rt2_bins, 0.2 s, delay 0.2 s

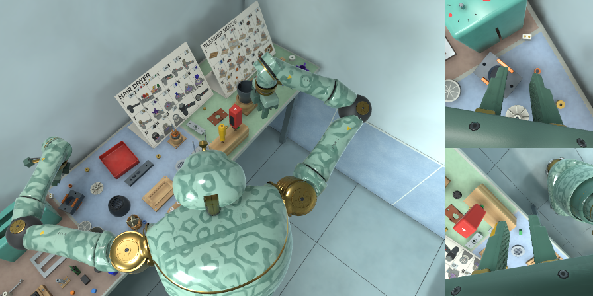R 399 -278 1162, 0 0 -100, -100 1 0, 25. L 511 523 970, 4 46 -89, 97 -23 -7, 28. Base. Camera -180 38 2029, 49 -13 -86, -33 -94 -4

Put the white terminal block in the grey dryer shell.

0 128 128 128 128 128 128 197 133 144 108 127 123 134 190 128 128 128
